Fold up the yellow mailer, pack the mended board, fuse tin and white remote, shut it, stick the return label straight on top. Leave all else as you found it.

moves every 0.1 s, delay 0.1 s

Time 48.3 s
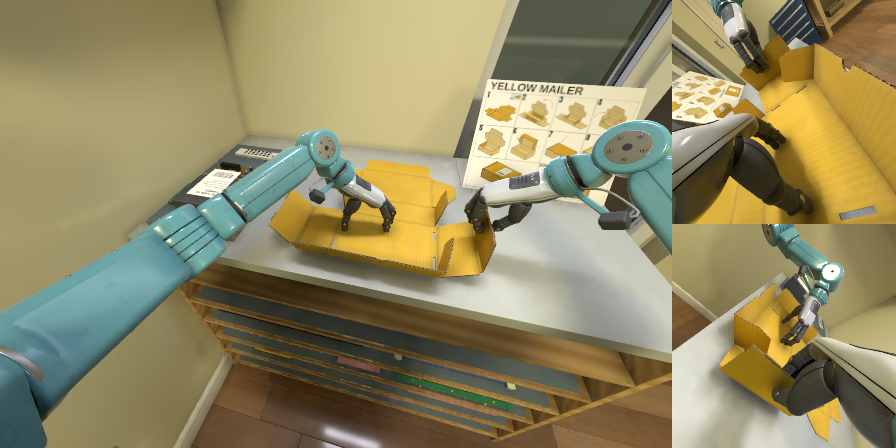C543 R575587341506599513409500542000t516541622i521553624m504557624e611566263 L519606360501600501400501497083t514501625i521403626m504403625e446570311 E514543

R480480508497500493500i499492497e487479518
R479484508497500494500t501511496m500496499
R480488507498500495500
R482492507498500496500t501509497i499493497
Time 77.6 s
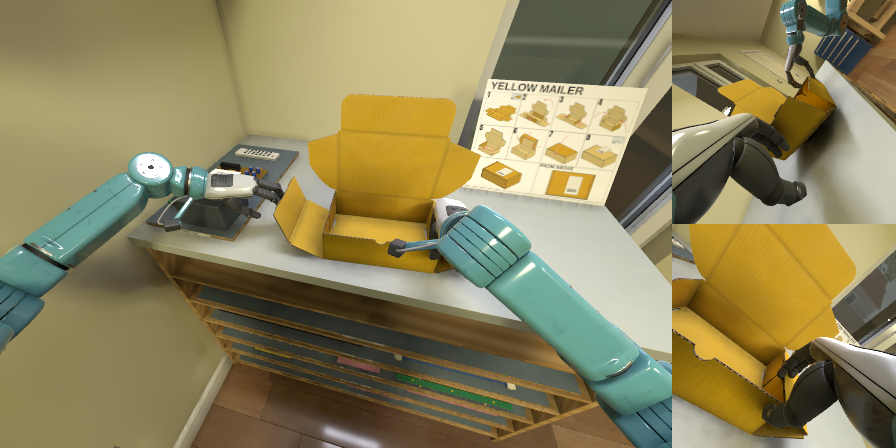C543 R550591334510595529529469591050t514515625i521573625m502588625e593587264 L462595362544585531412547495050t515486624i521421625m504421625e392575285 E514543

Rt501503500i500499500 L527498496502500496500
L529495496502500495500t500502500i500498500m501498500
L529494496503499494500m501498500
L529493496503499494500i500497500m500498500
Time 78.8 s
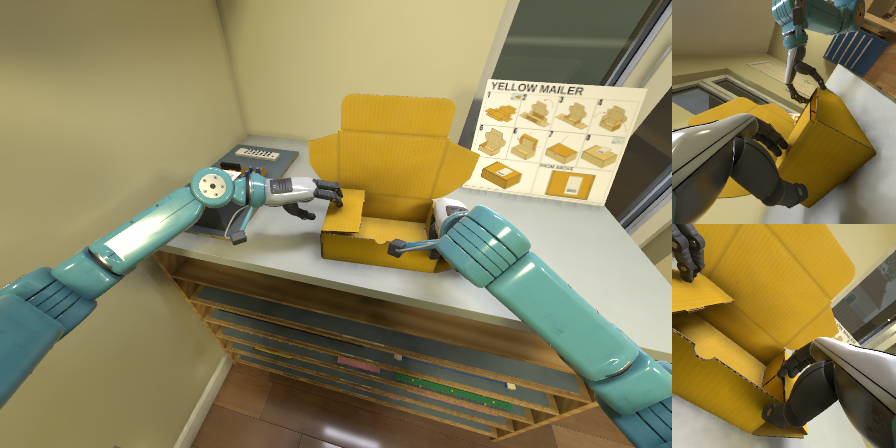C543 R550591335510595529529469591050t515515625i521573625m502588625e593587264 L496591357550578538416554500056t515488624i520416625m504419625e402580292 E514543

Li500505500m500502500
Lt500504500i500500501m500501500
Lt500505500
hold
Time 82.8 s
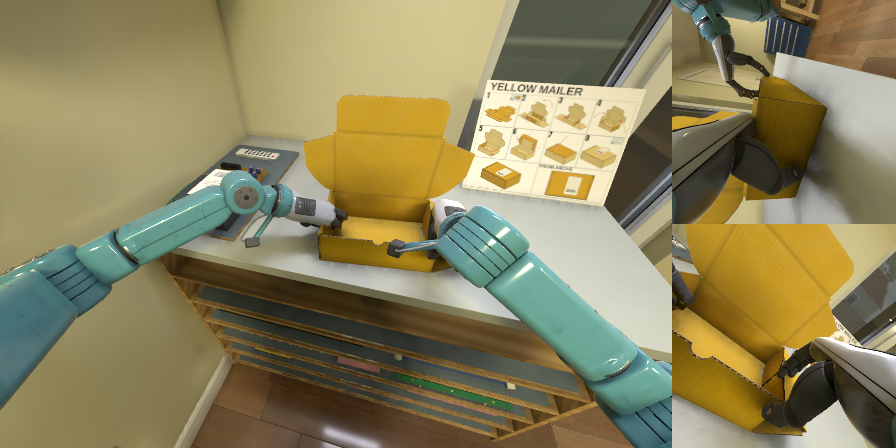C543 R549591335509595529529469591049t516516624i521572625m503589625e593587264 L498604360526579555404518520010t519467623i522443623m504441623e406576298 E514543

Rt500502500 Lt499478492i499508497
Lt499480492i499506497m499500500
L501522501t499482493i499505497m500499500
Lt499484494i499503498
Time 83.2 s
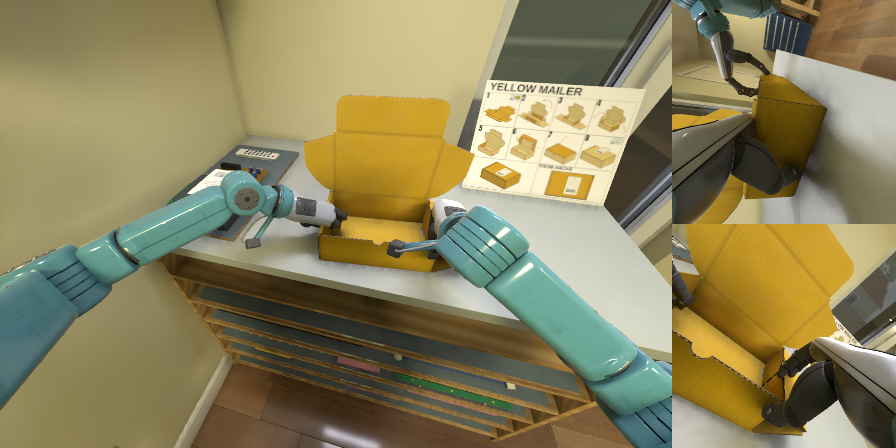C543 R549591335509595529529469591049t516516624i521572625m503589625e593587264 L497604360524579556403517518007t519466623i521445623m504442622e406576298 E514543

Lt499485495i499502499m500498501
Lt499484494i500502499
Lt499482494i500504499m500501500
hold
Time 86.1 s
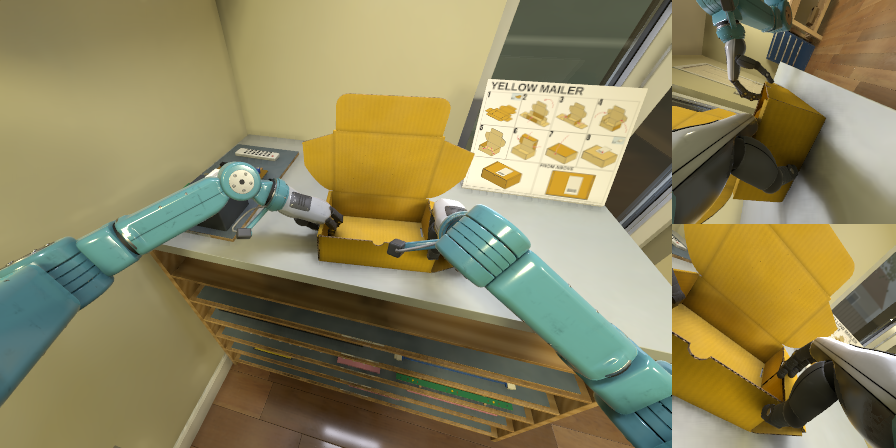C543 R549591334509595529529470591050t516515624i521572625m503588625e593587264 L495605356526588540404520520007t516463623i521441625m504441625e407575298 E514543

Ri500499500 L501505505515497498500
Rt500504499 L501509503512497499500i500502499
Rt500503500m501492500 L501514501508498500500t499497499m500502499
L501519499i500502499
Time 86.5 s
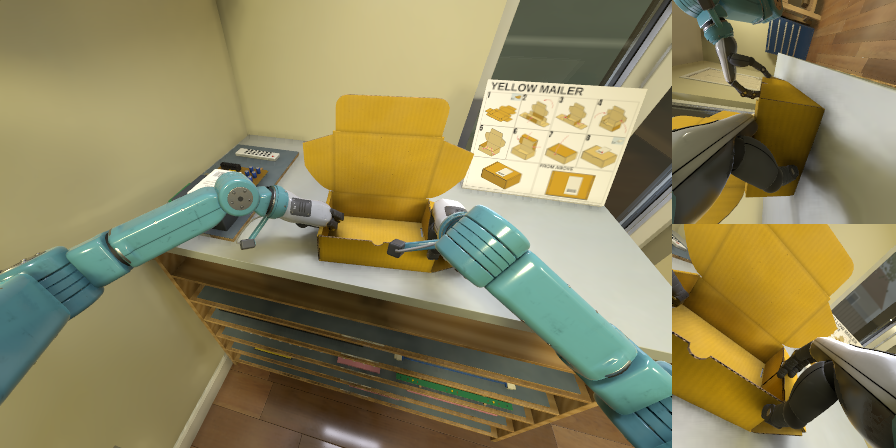C543 R549591335509595529529470591049t516516624i521572625m503588625e593587264 L496604359526579556404519519007t516463623i521441625m504440624e404576296 E514543

L500523498i500502499
Ri500501500 L500524497503500502500t499496498i500502499m500503499
Rt499502500m501493500 Li500502499
L500524498t500495498
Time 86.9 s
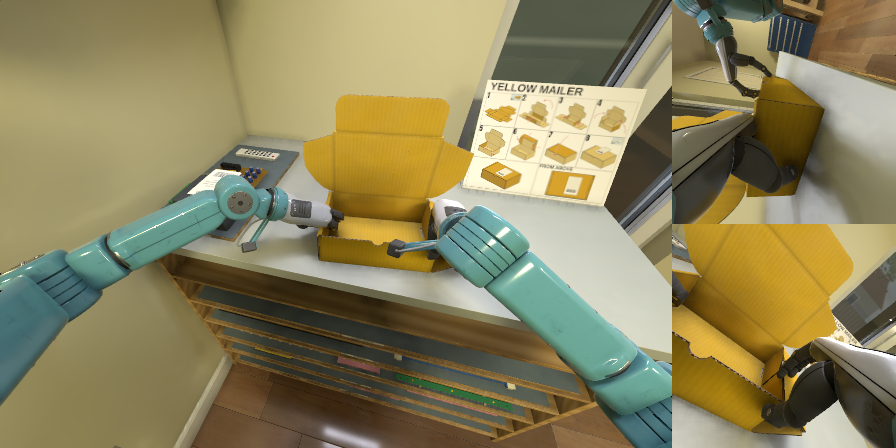C543 R549591335509595529529470591049t516516624i522572625m504588625e593587264 L496604359527578557404520518007t515463623i521442624m504441624e404577295 E514543

Lt500501501i500498501m500499501
Rt500503500i499500500m500492500 Lt501497500i499500500m501500500
Lt501493498i499503499m500502499
hold
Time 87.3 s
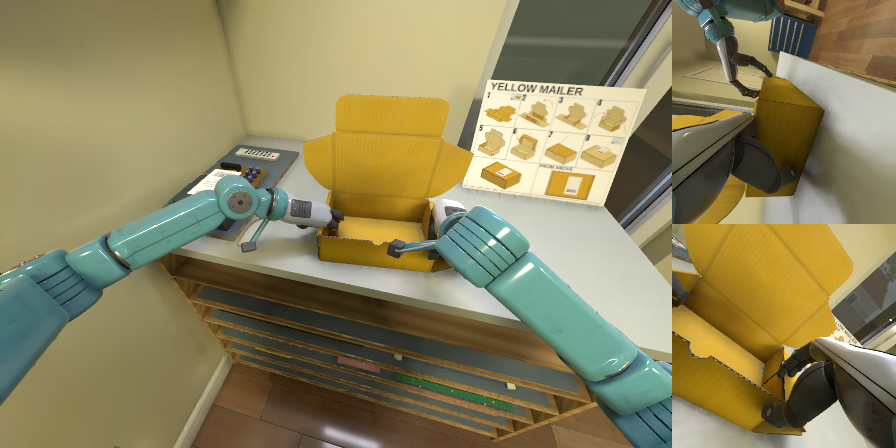C543 R549591335509595529529470591049t516516624i522572625m504589625e593587264 L496604358527579556404521518008t515464623i521441625m504440625e404577296 E514543

Ri500499500m501492500 Lt501497499i500502500m500501500
Lt500501500i501499500m500499500
L500522499t500502500i501498500m500498500
L500519500
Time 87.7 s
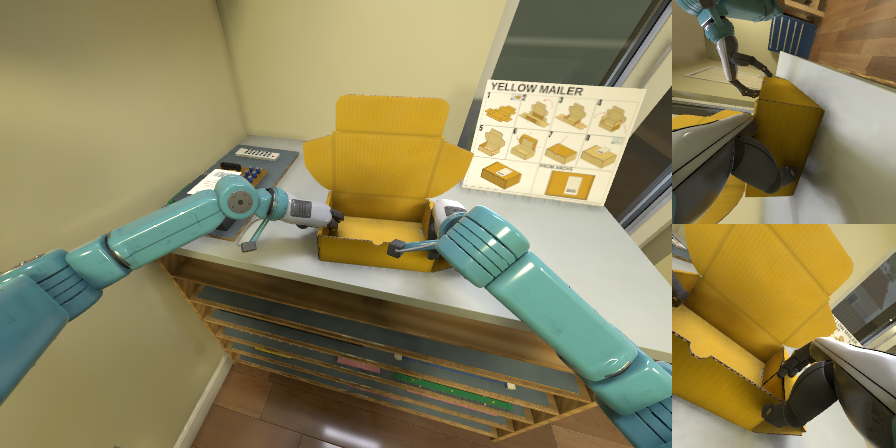C543 R549591335509595529529470591049t516516624i521572625m503589625e593587264 L496604358527579555404521518008t515464623i521442624m504440625e404577296 E514543

L500515501
L500512502
Rt499502500i499500500 L500509503
L500506504e498499499
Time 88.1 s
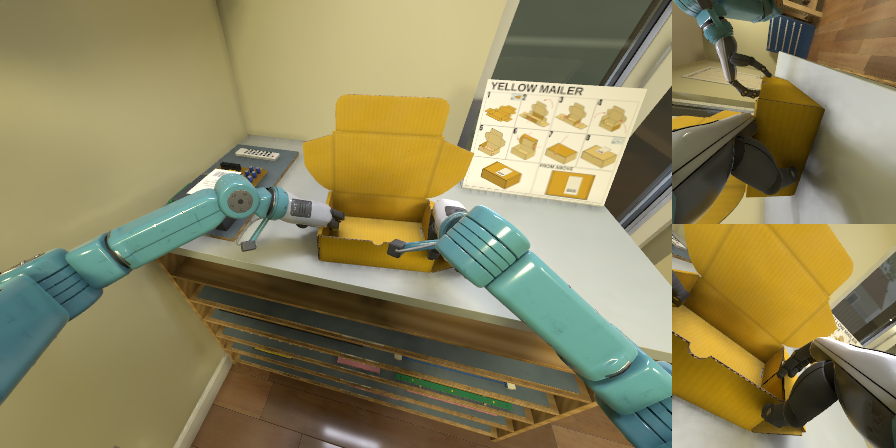C543 R549591335510595529529470591049t516516624i521572625m503588625e593587264 L496604358526578556404519518010t515465623i522440624m504439624e404576296 E514543

L501505504
hold
hold
hold
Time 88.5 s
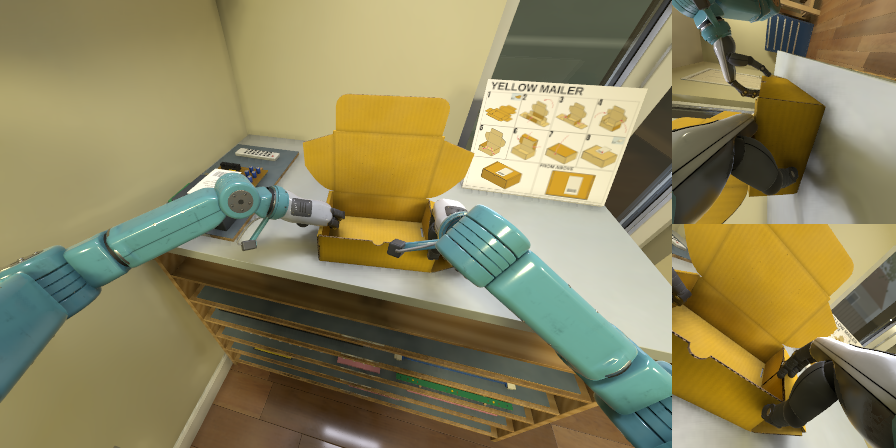C543 R549591334510595529529470591049t515516624i521572625m503588625e593587264 L496603359526577558404519519011t515465623i522440624m504439624e404576296 E514543

L500510501
L500513501
L500517502
L500520502
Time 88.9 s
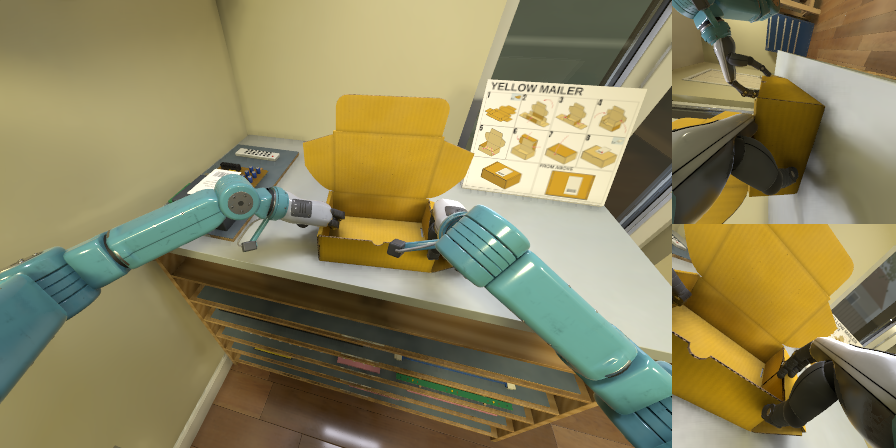C543 R549591335509595529529470591049t515516624i521572625m503588625e593587264 L496603359527577559404519519011t515465623i522440624m504439624e404576296 E514543

L499523501
L499525502
L499526502
hold
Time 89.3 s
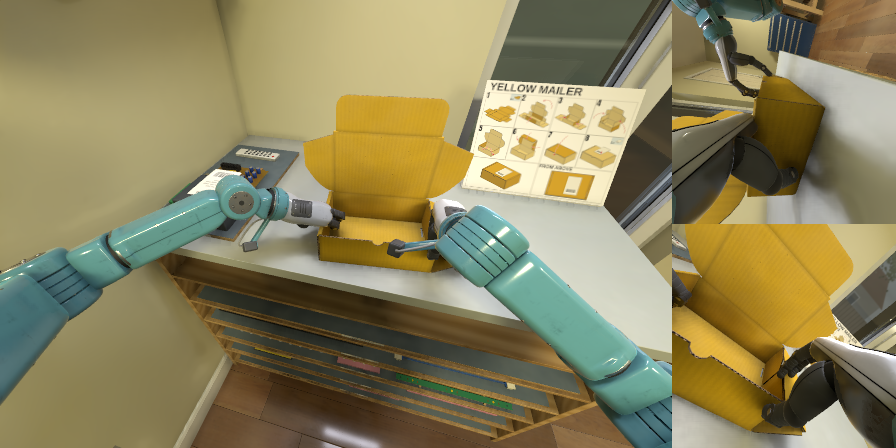C543 R549592335509595529529470591049t515516624i521572625m503589625e593587264 L496604360527577557404520518011t515465623i522440624m504439624e404576296 E514543

hold
L500517502502501503500t500501500i500499500m500499500
Ri500501500 L500510502501501503500t500503500i500497500m500497500
R501507502t500501500 L501502502500501502500
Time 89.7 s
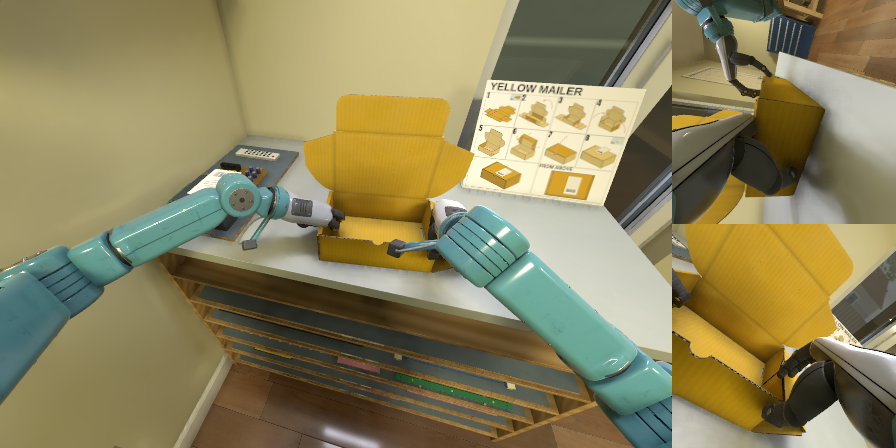C543 R549591335510595529529470591049t515516624i521572625m503588625e593587264 L496604359527579555404519519012t515466623i522440624m504438624e404576296 E514543

L502495501500501501500t500503501i500497501m500497501
Rt500502500i500500501 L502494501t500503501i500498501
Rt500504500 L501497501501500500500i499499501
hold
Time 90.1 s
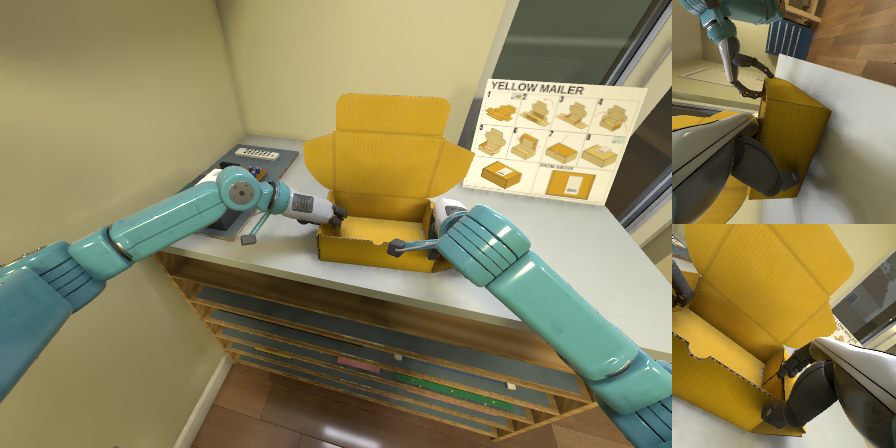C543 R549591334510595529529470591050t516515624i521572625m503587625e593587264 L497602358526580553404519519020t514469624i522434625m504435625e405575297 E514543

Li499502500
Rt500502500i500501500
Li500502499
Rt500501500i500502500m501494501 L500501501i500502499
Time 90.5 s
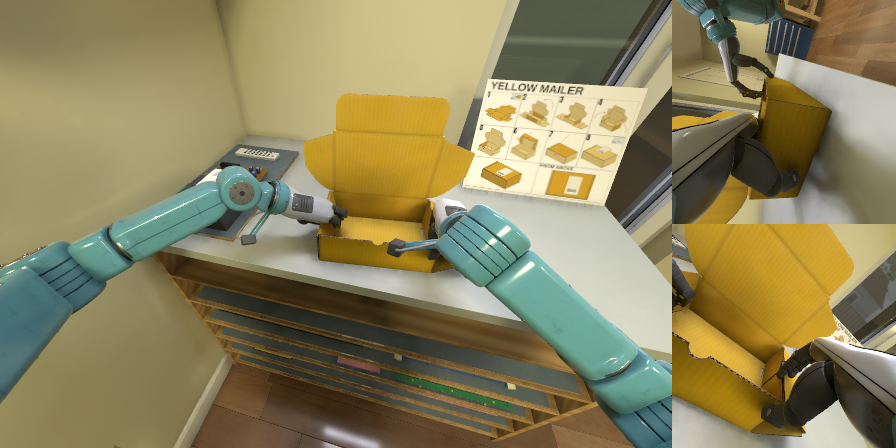C543 R549591334510595528529470591049t516515625i521571625m503588625e593587264 L497602358526580554404518519021t514470624i521434626m504435625e405575297 E514543

Li500502499
L501501501503500503500t501500500m500501499
Rm501494500 L501500501508500508500t501494499i500506499m500503499
L501498502511500512500t502487496i500510497m500505498
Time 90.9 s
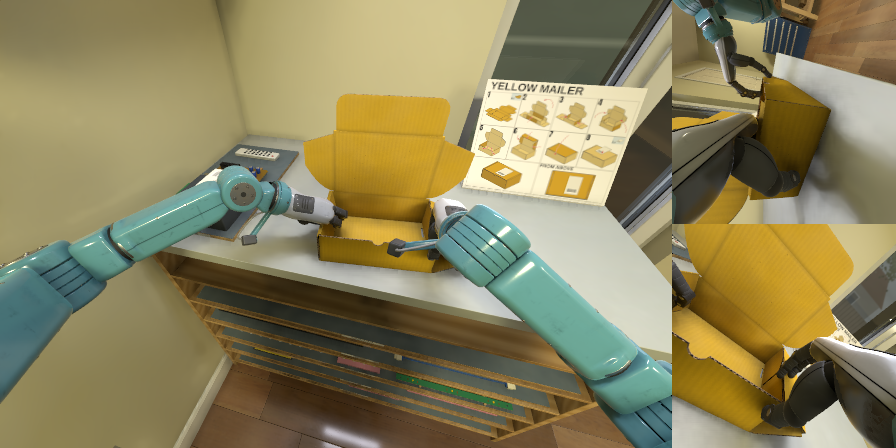C543 R549591334510595529529470591050t516515625i521572625m503587625e593587264 L497602359523579556403515520020t515470624i521435625m504435625e405574297 E514543

Rt500501500 L501497502512499514500t502479493i499515495m501507498
L501500502510499511500t502479491i499516494m501507497
L502504501506500506500t502481492m500506498
L501509501t502482493m500504499
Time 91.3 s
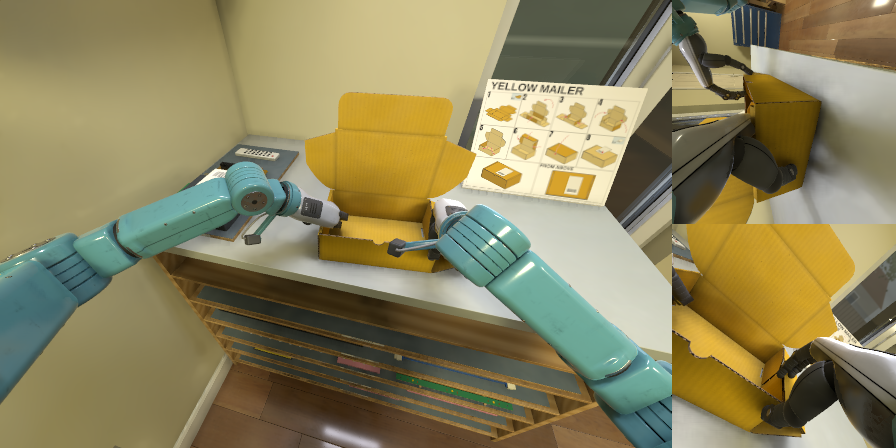C543 R550591334510595529529470591050t515515625i521572625m503587625e593587264 L496601360510573568402495520004t516461621i520442623m505442623e407573299 E514543

L501512500t501483493
L501514500t501485494i500511496
L500519501t501488496i500508498m500501500
Rt500502500 L500520501499500501500t502491497i500506499
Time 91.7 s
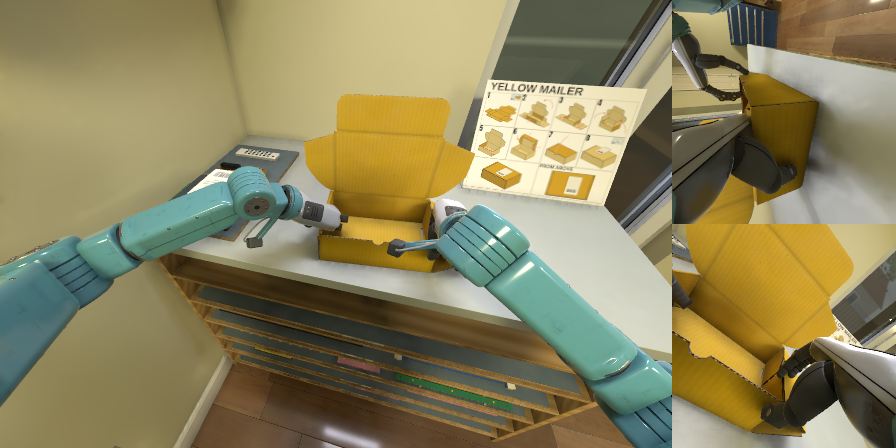C543 R550591335510595529529470591051t516515625i521573625m503588625e593587264 L497602360510571569402495520004t515462622i520443623m504443623e407574299 E514543

L500520501t502493498i500504499m500499500
Lt502495499i500502500m500498501
Lt502497500i501500500
Lt502498500m500498501
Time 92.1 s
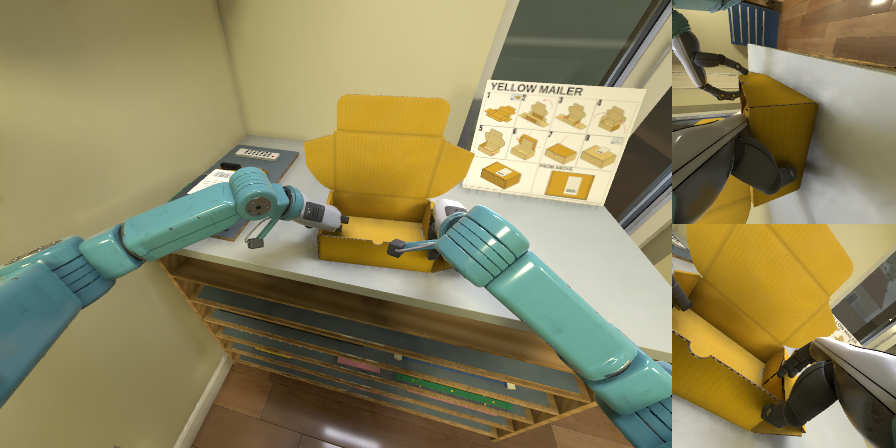C543 R549591335510595529529470591050t516515625i521573625m503588625e593587264 L497603360509573568402495519007t513464623i520443624m504442623e408574300 E514543

Lt502498500i500499500m500498501
Lt502499500i500498501
Lt502499500m500498501
Rt500501500 L498512503
L498507503t501500500i500498500
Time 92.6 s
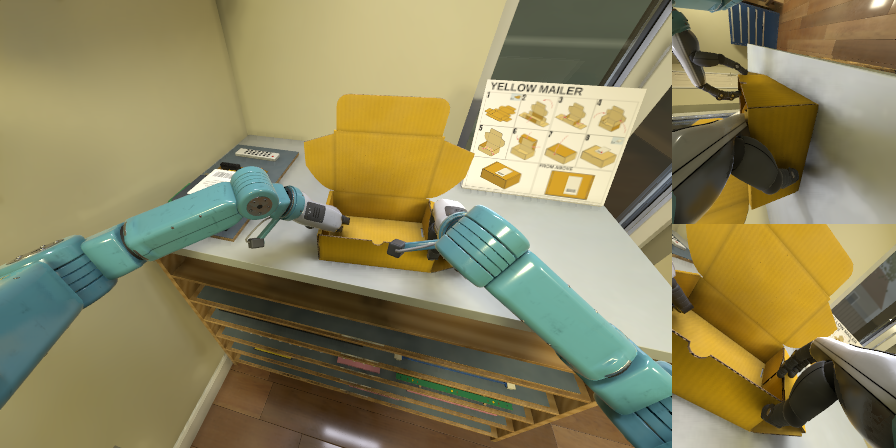C543 R549591335510595529529470591050t516515625i521573625m503588625e593587264 L497604360509574567402495519011t514467624i521441625m504439625e408574300 E514543

Ri500501500 L498501503t501502500i500497500m500499500
R501506500t499499500i500504500 L498496503m500499500
Rt499498500i500507500 L499494503
Ri500508500
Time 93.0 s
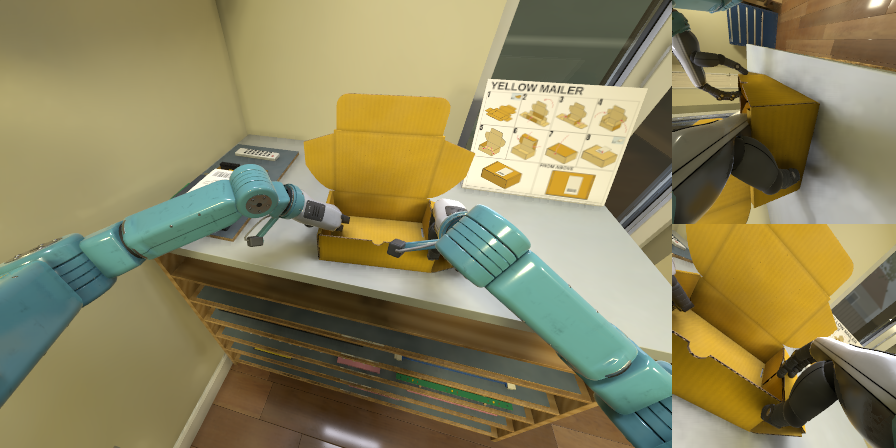C543 R549591334510595529529470591051t516515625i522573625m503588625e593587264 L497603359509573567402494520015t515468624i521437625m504438625e408573300 E514543

Rt500498500i499507500m501492501 Li500501500
R500506500i499503500m501491501
Ri500501500m501490500 Li500502500
Rm501489500
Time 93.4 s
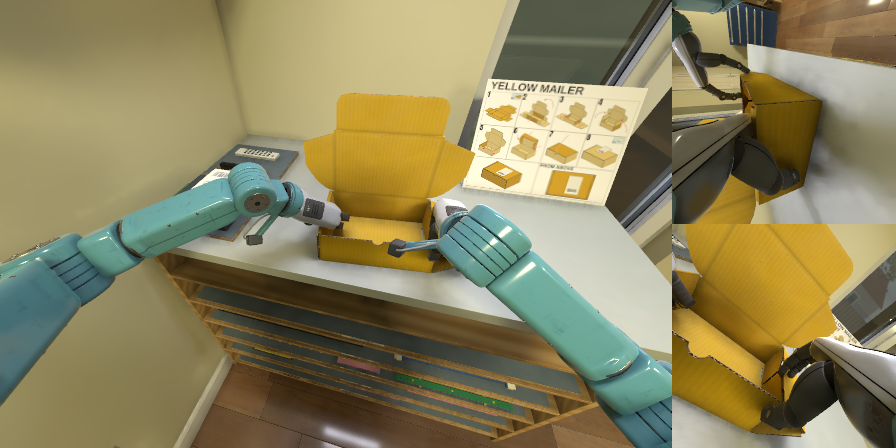C543 R550591334510595529529470591057t515513625i521582625m503587626e593587264 L497601360509572569402494520017t515469624i521436626m504438625e408573300 E514543

Rm501488499 Li500503499
R500505499m501487499
R500503499m501486499 Li500503499
R500502500t500505500i500497500m501497500
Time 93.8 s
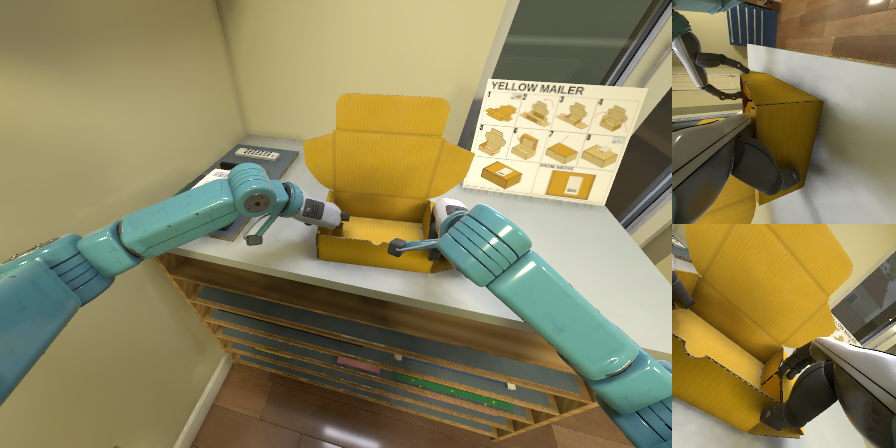C543 R550591334510595528529470591055t515512625i522581625m504582625e593587264 L497601360509572569402494520016t515469624i521437625m504438625e408573299 E514543

Rt500510499i499493500m500501500
Rt500512499i499492500 Lt500498500
Rt500508499i499496500m500501500 Lt500494498i500503499m500502499
Ri500496499m500498500 Lt501491498i499505499m500503499
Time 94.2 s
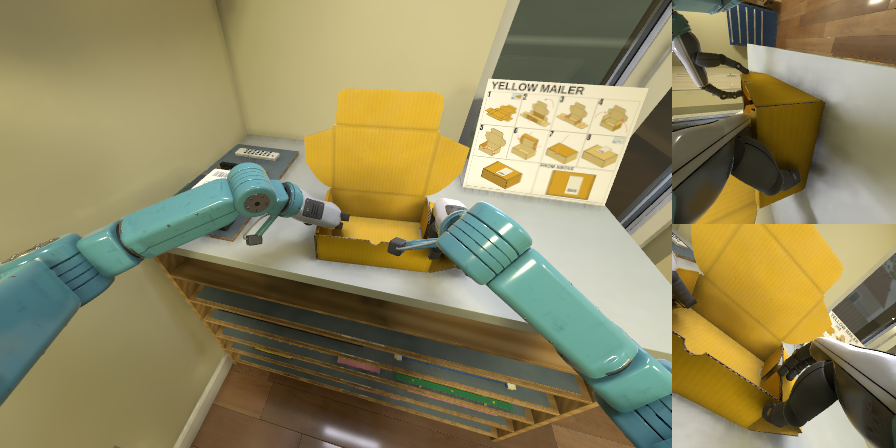C543 R549591334509596527529471591047t515517624i521577626m504582625e593587264 L497601360509572569402494520017t515469624i521438625m504438625e408573299 E514543

hold
Rt501502500i500498500
Lt500494499i500503499
Rt501501500i500501500 Lt500497499i500501499
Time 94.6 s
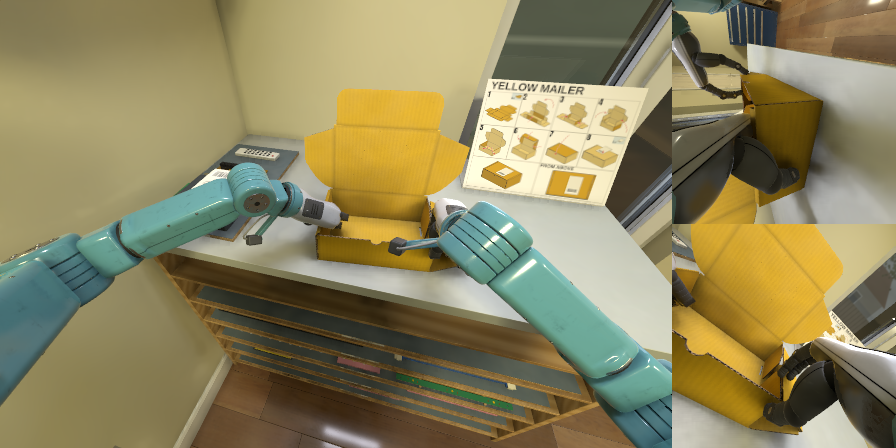C543 R550591334509596527529471591045t515518624i521574625m504582625e593587264 L496602360509572569402494520011t516467624i521440625m504441624e408573299 E514543

R500501500t501500500i500502500m501498500 Lt500499500i501500500m500499501
R500500500t500497500i500505500m501500500 Li500499500
R500499500t500494500i500508500m501501500 Lt500499500
Rt500493500i500508500m500502500 Lt500499500i500499500m500499500
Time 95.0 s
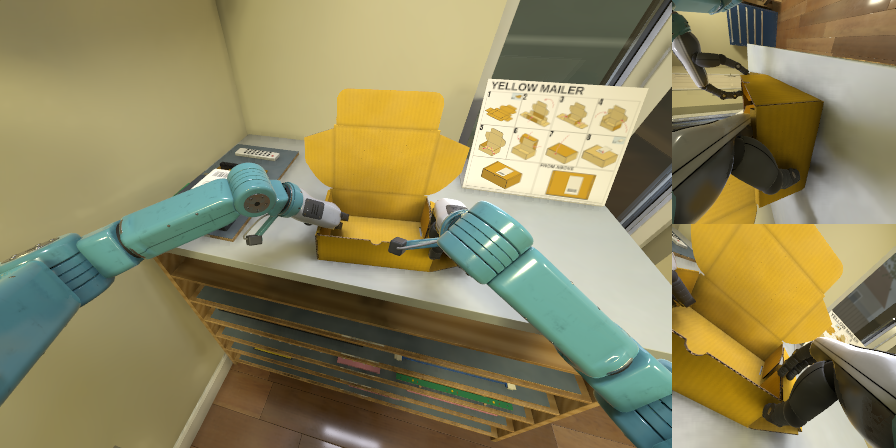C543 R550591334509596527529472592048t515516624i521577625m504582625e593587264 L497601360509572569402494520014t515468624i521439625m504440625e408573299 E514543

Rt501494500i500506500 Lt500499500
R500500501 Lt500499500
Rm500501500 Lt500500499
hold
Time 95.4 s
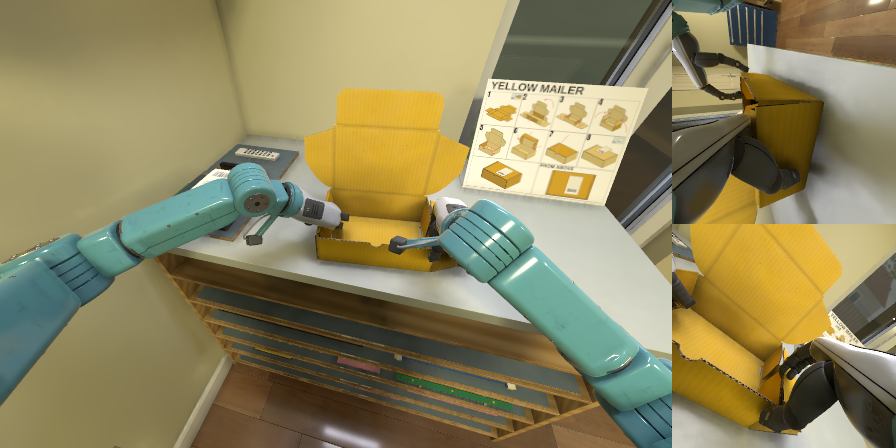C543 R550590334509596527529472591059t515510624i521584625m504584625e593586264 L497601360509572569402494520016t515469625i521437625m504439625e408573299 E514543

hold
Rt500503500i500499500 Lt500497500i500502500
Rt500508500i500495500m500498500 Lt500493499i500504499m500502500
Rt500513499i500492500m500496500 Lt501490498i500506498m500503499
Rt500514499i500492500m500495500 Lt500492498i500505499m500502499
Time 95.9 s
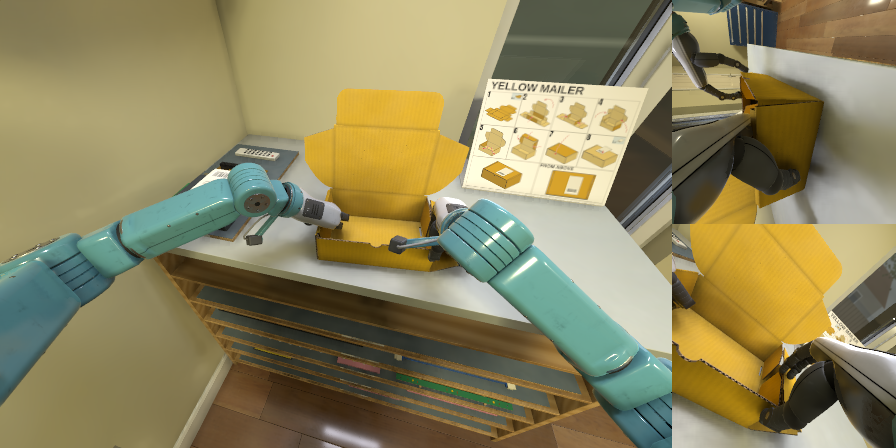C543 R550590334509596527529472591056t515512624i521581625m504584625e593586264 L497602360509572569402494520013t515468624i521439625m504440625e408573299 E514543

Rt501508499i500497500m501496500 Lt500496499i500503500
Rt501505500i500497500m501494500 Lt500499500i500501501m500499501
Rt501503500 Li499500500
Rt501501500i500499500 Lt501500500i500499500
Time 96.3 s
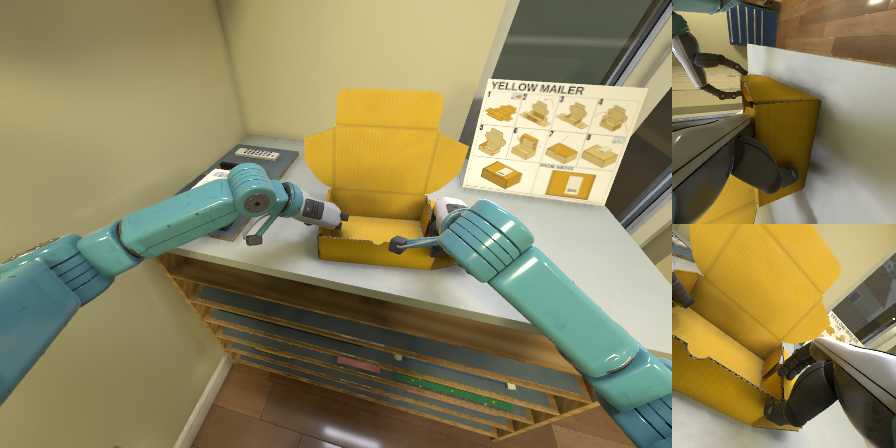C543 R550590334509596527529472591044t515519624i521575625m504582625e593586264 L497602360509572569402494520011t515466624i521440625m504441625e408573299 E514543

Lm500499500
Ri500501500 Lt500501500
Rt500501500
Lt500496499i500503499m500501500
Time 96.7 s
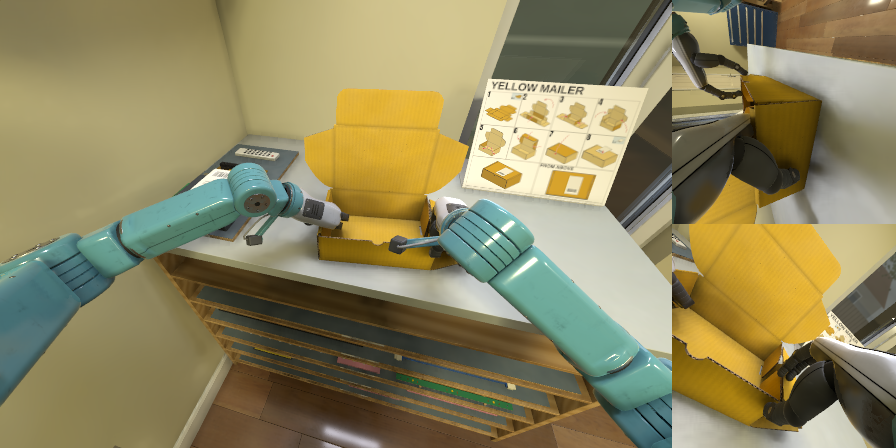C543 R550590334509596527529471591044t515519624i521575625m504580625e593586264 L497602360509572569402494520014t515468624i521438625m504440625e408573299 E514543

Rt501500500 Lt501487496i499509497m500504499
Rm500497500 Lt502477491i499515494m500507497
Lt503474489i499516493m500508496
Ri500501500 Lm500505497
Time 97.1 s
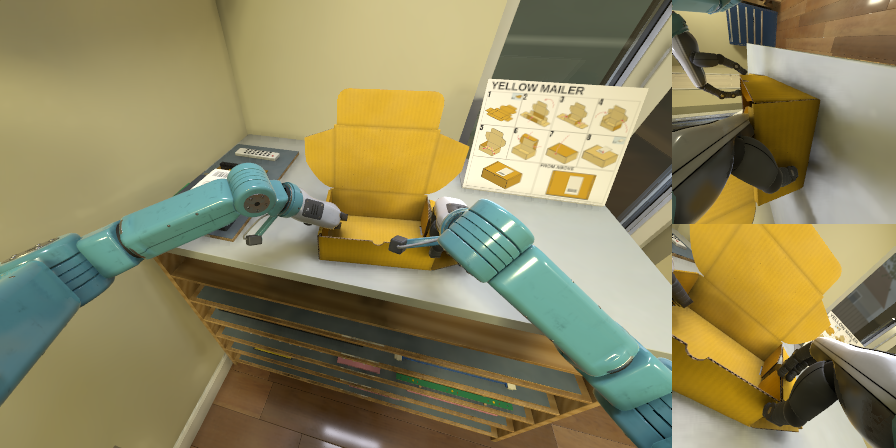C543 R550590334509596527529471591045t515518624i521575625m504579625e593586264 L496602360509572569402494520004t515463623i521443624m504444623e408573299 E514543

Li499513495m500505498
hold
L501501499
L501503499i500514494m501505498
L501505499
L501506499500501500500
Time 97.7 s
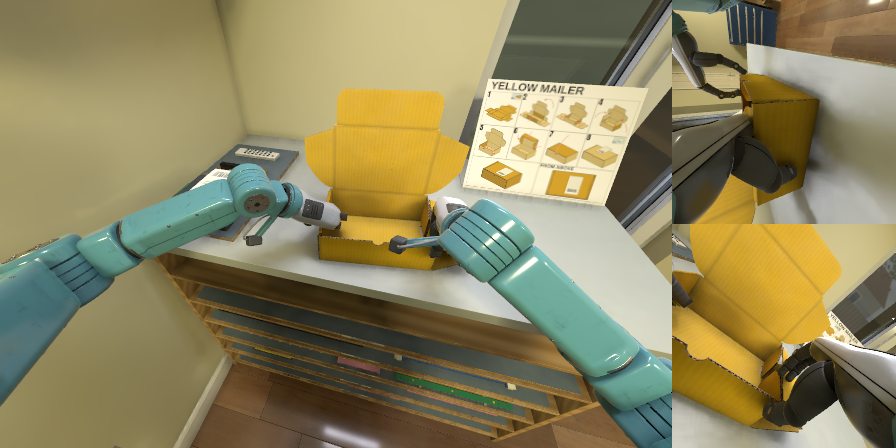C543 R550590334509596527529471591045t515518624i521576625m504579626e593586264 L496602360509572569402494519004t515462623i520443624m504444623e408573299 E514543

hold
L501506499
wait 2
R499492499
R498484499500499499500t499500500
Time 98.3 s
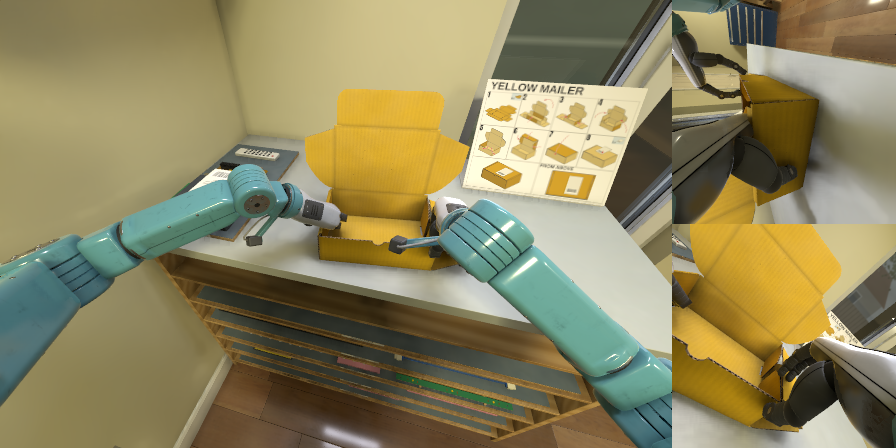C543 R550590334509596527529471591045t515518624i521576625m504579626e593586264 L496602360509572569402494520003t514463623i520444624m504445623e408574299 E514543

R498481501500494497500t500499500i500501500m500500499e503487508
R498485504500489495500t500497500i500502500m500501500e509486504
R500492507500486493500t500496500i500504500m500503500
R502498509501484492500t500497500i500502500m500501500
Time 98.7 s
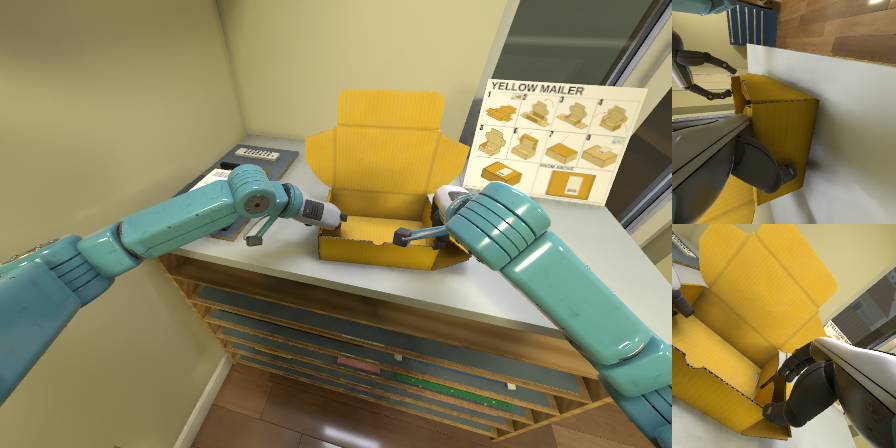C543 R549584334511595528520470593045t515517624i521577625m504578625e594582267 L496602360509572569402494520003t514463623i520444624m504444623e408574299 E514543

R503500509501484492500
R503499509501484492500t500501500i500499500m500499500
R502499509500484492500t500501500
R502500509500484493500t500502500i500498500m500498500
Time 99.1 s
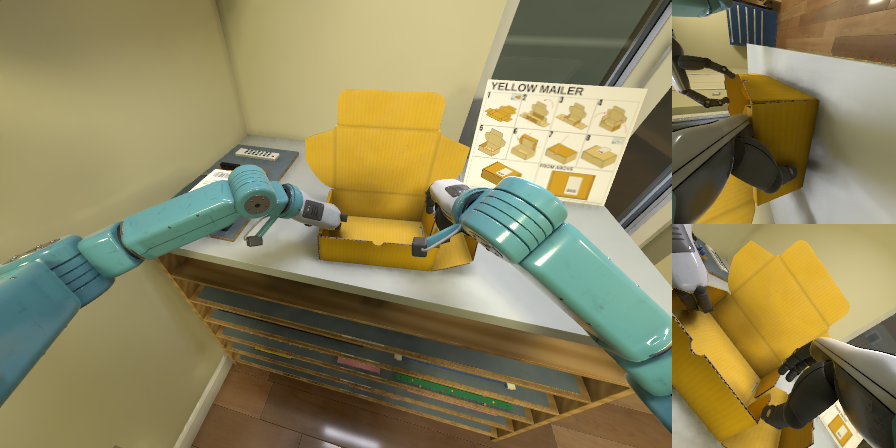C543 R550583338516593532494468595049t515515624i521579625m504579625e599579265 L496602360509572569402494520003t514463623i520444624m504444623e408574299 E514543

R502500509501484493500t500505500i500498500m500499500
R502500509501484492500t500502500m500498500
R502500509501484492500t500504500i500497500
R502500509501485493500t500508499i500494499m500496499
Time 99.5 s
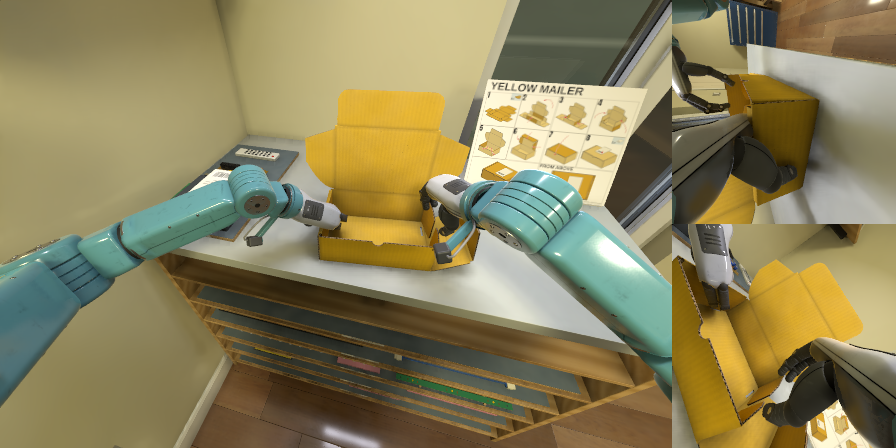C543 R550583342519591537468470590044t515518624i521577625m504577625e604576264 L496602360509572569402494520003t514463623i520444624m504444623e408574299 E514543

R502500509501485493500t500501500i500499500m500499500
R502500508500484492500t500505500i500496500m500497500
R502500508500484492500t500497501i500501501m500499501
R503500509501484492500t500499500i500499500m500498500
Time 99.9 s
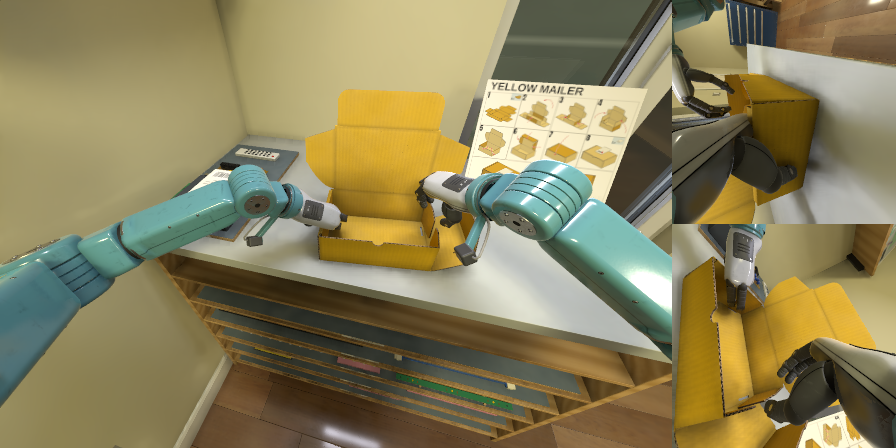C543 R551583346520588542445474579038t515522624i521574625m504575625e607572263 L496602360509572569402494520003t514463623i520444624m504444623e408574299 E514543

R503500509501484492500m500499500
R502500509500484492500t500501500 Lt505478491i500513495m500505497
R502500509500484493500t500505500i500497500m500499500
R503500509501484493500t500502500i500499500m500498500
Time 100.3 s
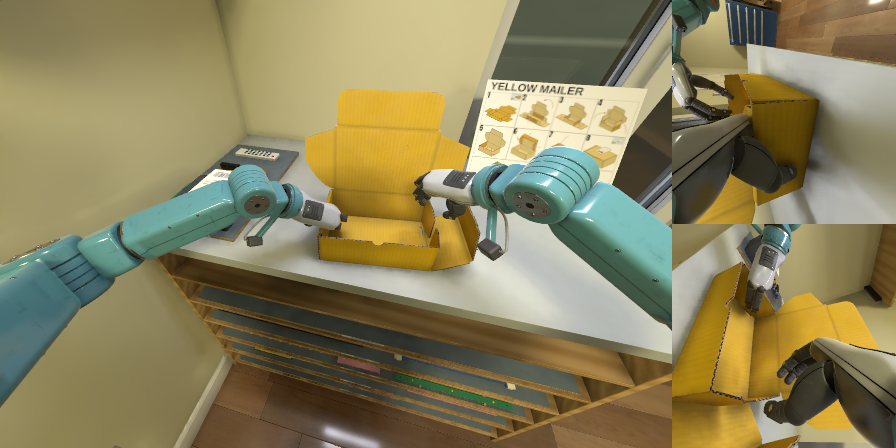C543 R552582350520586548425482564037t515521624i521573625m504573625e609568264 L496602360509572569402494520003t514463623i520444624m504444623e408574299 E514543

R503500509501485492500t500504500i500498500
R502500509501485492500t500508498i500495499m500496499
R502500508500484492500t500501500i500499500m500499500
R503501508500484492500t500504499i500497500m500498500
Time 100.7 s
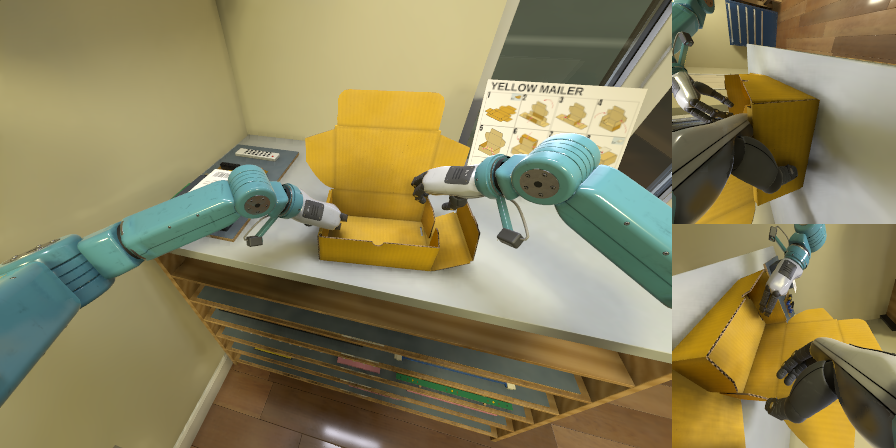C543 R553582354518583553411490544029t515526624i521570625m504571625e609564266 L497602360510572569402494520003t515463623i521444624m504445623e408574299 E514543

R503505510501487493500t500496501i500501501
R502509510500491495500
R501507506500495498500
hold
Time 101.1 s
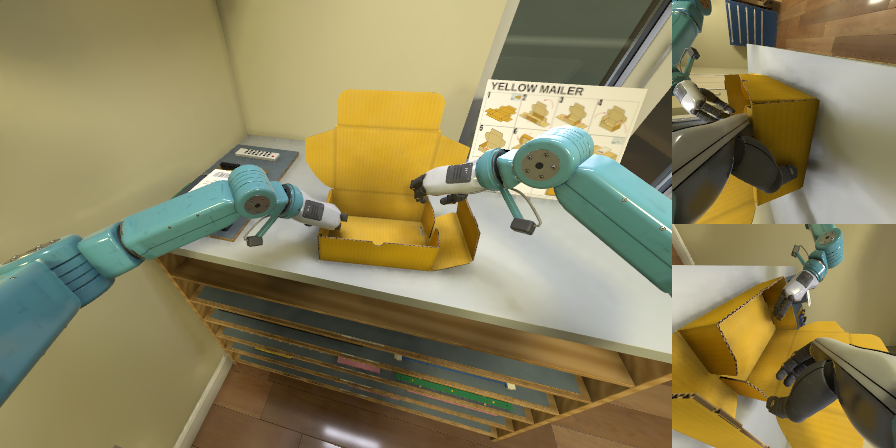C543 R554584357515581557404499527028t515526624i521569626m504569625e607562268 L497602360510572569402494520003t515463623i521444624m504445623e408574299 E514543

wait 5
R500501500
hold
hold
hold
R501507499t500502499i500498499
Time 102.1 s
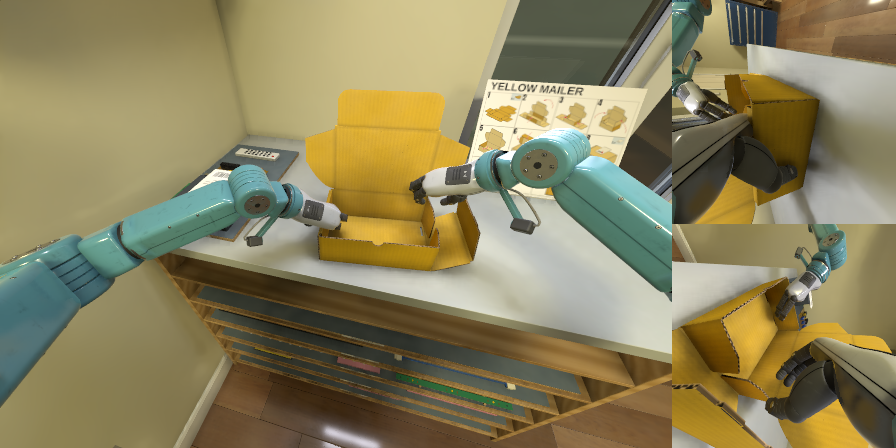C543 R554585358514581557403500525029t515525624i521569626m504569625e607562268 L497602360510572569402494520003t515463623i521444624m504445623e408574299 E514543

R502514498500501500500t500507499i500495499m500498500
R502518498t500501500i500499500m500499500
R501519500t500507499i500496499m500498499e502505497
R500519501t500499501i500500501m500499501
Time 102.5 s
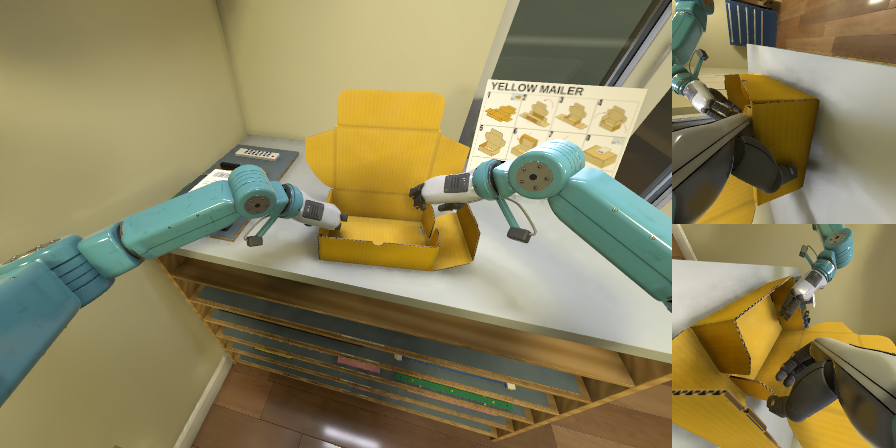C543 R554589357515581557403500526023t515529624i521566625m504568625e607565267 L497602360510572569402494520003t515463623i521444624m504445623e408574299 E514543

R500517501t500503500i500497500m500499500
R500510500t501512497i499492498m500495499
R500504500t500501500i500499500m500499500
Rt500497501m500499501
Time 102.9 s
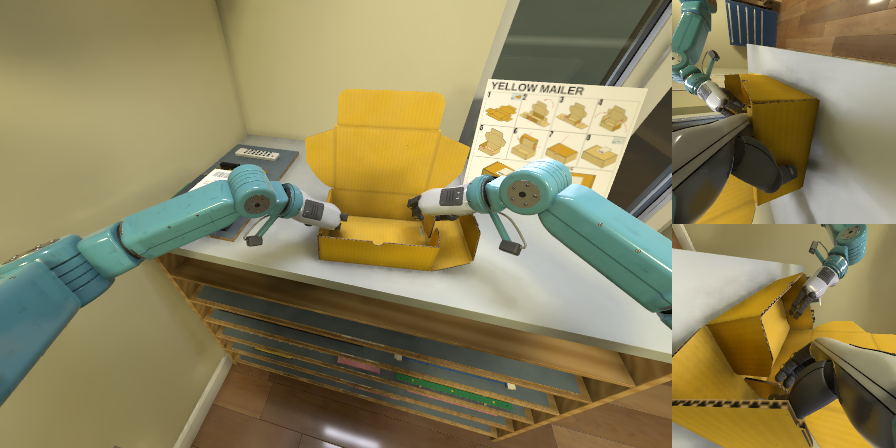C543 R554595357515581557403500526017t516532624i521563625m504566625e607567266 L497602360510572569402494520003t515463623i521444624m504445623e408574299 E514543

Rt499496502i500502502m500499501
Rt500501501i500497500m500495500
Rt500504500i500495500m500494500
Rt500505500i500494500m500495500
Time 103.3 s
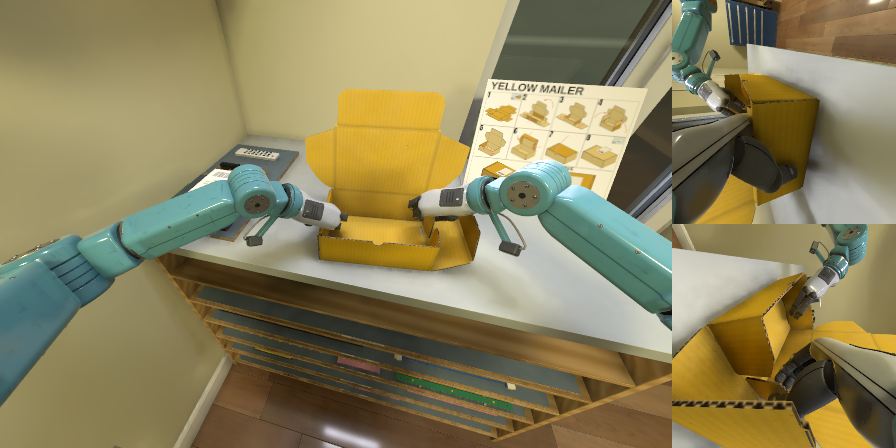C543 R554596357515581557403500526016t515532624i521563626m504564625e607567266 L497602360510572569402494520003t515463623i521444624m504445623e408574299 E514543

Rt500505500i500495500m500495500
Rt500504500i500494500m500494500
Rt500505500i500494500m500495500
Rt500505500i500494500m500494500
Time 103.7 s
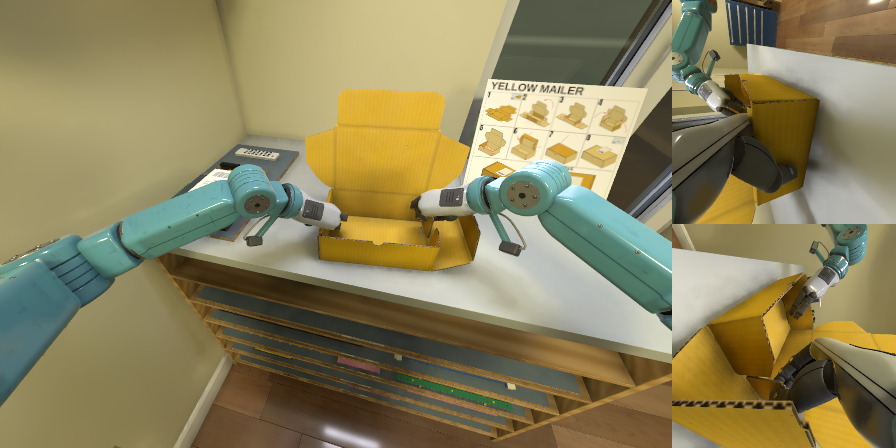C543 R554596357515581557403500526004t516537625i521556626m504557626e607567266 L497602360510572569402494520003t515463623i521444624m504445623e408574299 E514543

Rt500506498i500496498m500498498
Rt501516493i499491495m500495496
Rt503526487i499486491m501492494
Rt503527487i499484492m501491495
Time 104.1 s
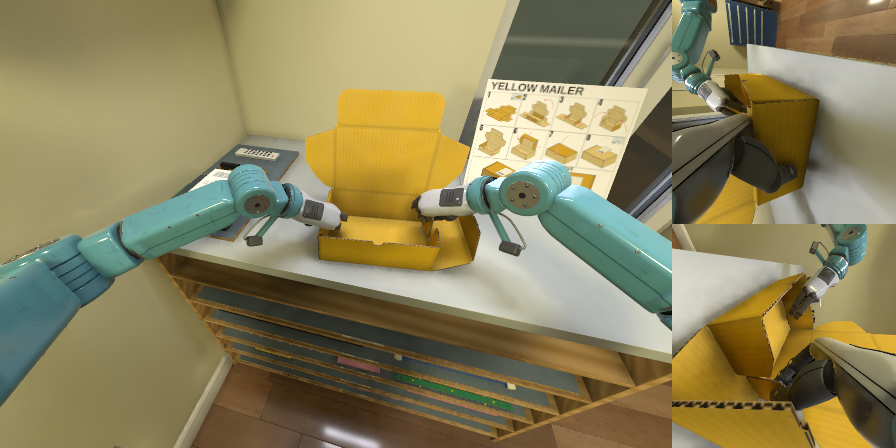C543 R554596357515581557403500526000t515539624i521552625m504555625e607567266 L497602360510572569402494520003t515463623i521444624m504445623e408574299 E514543

Rm501490496
R500502499
R500503498t505525488
R499505498i503483492
